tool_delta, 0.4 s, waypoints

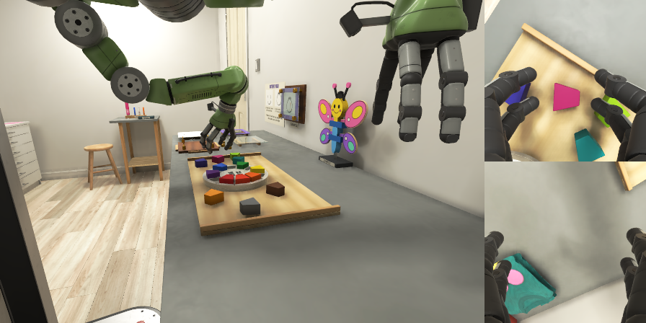R 213 40 325, 0 100 0, 28 0 96, 126, tips 18 -74 147, 18 74 147, -18 74 147, -18 -74 147. L -103 189 910, -31 90 30, 70 0 72, 61, tips 18 39 146, 18 -39 147, -18 -38 146, -18 39 146. Base. Camera 258, 0 27 96, 100 2 0

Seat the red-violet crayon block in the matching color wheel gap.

R500500500m500500500r500500500 L502503505498501503501t500500500i500499500m500500500r500500500 B500500500
